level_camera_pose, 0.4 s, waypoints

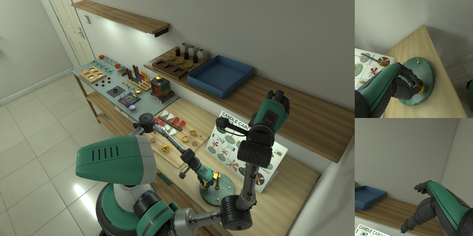R 226 456 481, 18 64 75, 58 -68 45, 96, tips 15 -12 123, 21 106 124, 4 106 125, -13 107 122, -28 104 102. L 57 1073 556, -1 100 2, -88 -2 48, 4, tips 15 -37 125, 24 -56 125, 6 -56 125, -10 -40 66, -22 -39 60. Base. Camera 1133, -6 70 71, 100 9 0
R557614370518564575558432545096t500500500i500500500m500500500r500500500l500500500 L514768389499600502412498548004t500500500i500500500m500500500r500500500l500500500 B500500500

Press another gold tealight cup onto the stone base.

L514772389499600502412498548004t500500499
